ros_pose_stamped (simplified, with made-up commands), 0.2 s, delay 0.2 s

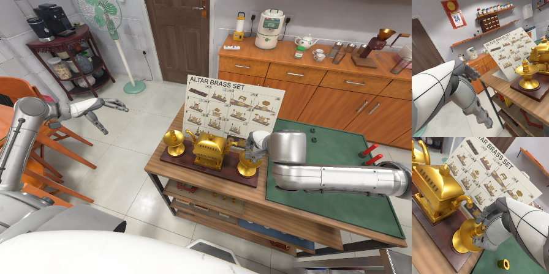R 501 -40 134, 1 0 -100, 94 34 1, 31, tips 15 26 134, 26 74 135, 6 74 135, -11 45 67. L 466 524 177, 25 -38 -89, -88 30 -38, 104, tips 9 10 133, 25 -112 135, 6 -113 135, -11 -113 131. Base. Camera 127 25 652, 60 19 -78, 30 -95 0
right_pose: {position: {x: 0.5011, y: -0.0401, z: 0.1335}, orientation: {x: 0.574, y: 0.819, z: 0.002, w: 0.003}}
right_gripper: {position: 0.0315}
right_thumb: {thumb_x: 0.0146, thumb_y: 0.0262, thumb_z: 0.1338}
right_index: {index_x: 0.0258, index_y: 0.0739, index_z: 0.1355}
right_middle: {middle_x: 0.0064, middle_y: 0.0739, middle_z: 0.1351}
right_ring: {ring_x: -0.0110, ring_y: 0.0448, ring_z: 0.0669}
left_pose: {position: {x: 0.4663, y: 0.5239, z: 0.1772}, orientation: {x: 0.543, y: -0.806, z: 0.234, w: 0.002}}
left_gripper: {position: 0.1037}
left_thumb: {thumb_x: 0.0088, thumb_y: 0.0100, thumb_z: 0.1331}
left_index: {index_x: 0.0249, index_y: -0.1124, index_z: 0.1349}
left_middle: {middle_x: 0.0065, middle_y: -0.1126, middle_z: 0.1353}
left_ring: {ring_x: -0.0113, ring_y: -0.1132, ring_z: 0.1313}
base: {forward: 0.0000, left: 0.0000, turn_left: 0.000}

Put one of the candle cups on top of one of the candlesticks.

right_pose: {position: {x: 0.5016, y: -0.0405, z: 0.1673}, orientation: {x: 0.574, y: 0.819, z: 0.002, w: 0.003}}
right_gripper: {position: 0.0303}
right_thumb: {thumb_x: 0.0145, thumb_y: 0.0278, thumb_z: 0.1338}
right_index: {index_x: 0.0260, index_y: 0.0740, index_z: 0.1355}
right_middle: {middle_x: 0.0064, middle_y: 0.0745, middle_z: 0.1351}
right_ring: {ring_x: -0.0110, ring_y: 0.0441, ring_z: 0.0704}
left_pose: {position: {x: 0.4663, y: 0.5237, z: 0.1773}, orientation: {x: 0.543, y: -0.806, z: 0.234, w: 0.002}}
